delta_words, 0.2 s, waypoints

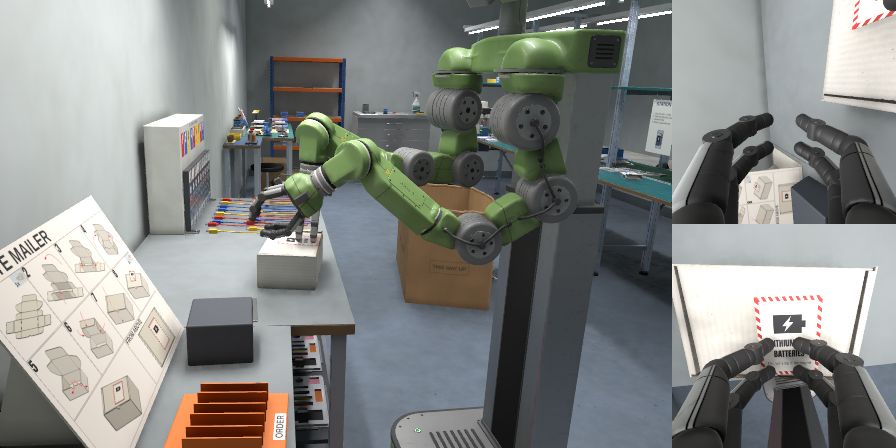R -64 379 1314, -7 100 0, 0 0 100, 20, tips 18 -18 147, 18 18 147, -18 18 147, -18 -18 147. L -153 308 1159, -80 58 13, 58 81 -2, 24, tips 18 20 147, 18 -20 147, -18 -20 146, -18 20 147. Base. Camera 478, 1 26 97, 100 -3 0

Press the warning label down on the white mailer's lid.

R right 3 down 11 tipaway 0 close 1t500500500i500500500m500500500r500500500 L right 1 open 1t500500500i500500500m500499501r500500500 B500500500
